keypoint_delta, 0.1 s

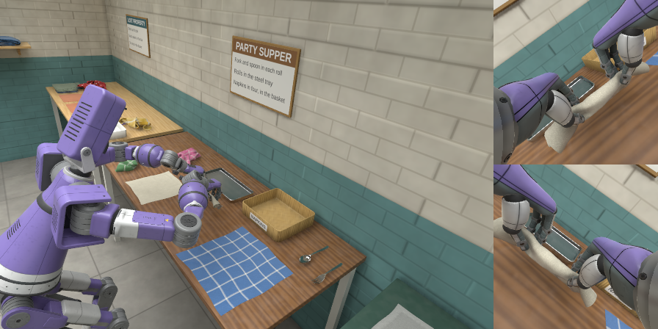R -106 834 1233, 11 97 22, 64 -24 73, 5, tips 15 32 126, 21 53 126, 4 52 126, -13 48 122. L -176 835 1325, 24 97 5, -89 24 -39, 10, tips 15 -29 125, 22 -56 126, 4 -54 126, -13 -48 122. Base. Camera 937, 3 46 89, 100 -7 0

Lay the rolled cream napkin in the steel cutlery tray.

R500500500504499503498501496t502522493i499488495m501495498r500499500 L500500500510498503492503495t501481494i499510496m500506497r500501500 B504506500
